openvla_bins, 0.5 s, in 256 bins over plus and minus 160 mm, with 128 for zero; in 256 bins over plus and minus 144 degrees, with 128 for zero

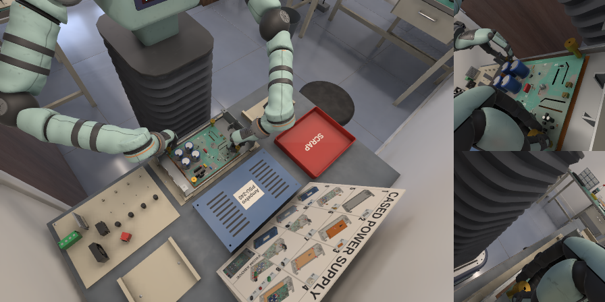R -194 -9 766, -9 47 88, 52 -73 45, 8, tips 10 28 105, 18 48 106, 3 49 105. L 36 -15 793, -8 48 88, 98 -13 16, 6, tips 18 -30 104, 17 -48 106, 3 -50 104. Base. Camera 731, 8 -47 -88

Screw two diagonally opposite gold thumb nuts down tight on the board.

129 128 128 126 136 144 0 130 128 129 128 127 127 128 128 128 127 128 129 126 136 142 0 127 129 128 128 128 128 128 128 128 128 128 128
